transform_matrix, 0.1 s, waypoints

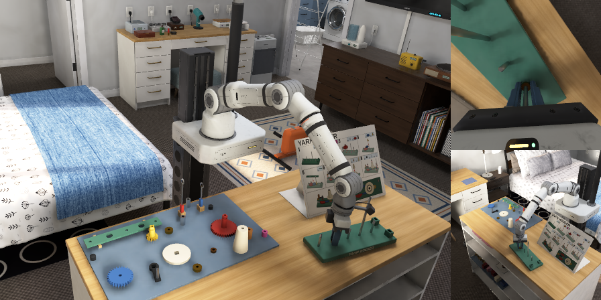R 751 38 894, 0 0 -100, 76 -65 0, 18. Base. Camera 1436 -959 1811, -71 52 -47, 56 83 8
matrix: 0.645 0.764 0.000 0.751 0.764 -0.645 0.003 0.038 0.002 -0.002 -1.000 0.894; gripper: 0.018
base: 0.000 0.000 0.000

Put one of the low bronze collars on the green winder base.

matrix: 0.652 0.758 -0.002 0.751 0.758 -0.652 0.003 0.038 0.001 -0.003 -1.000 0.893; gripper: 0.030
base: 0.000 0.000 -0.001
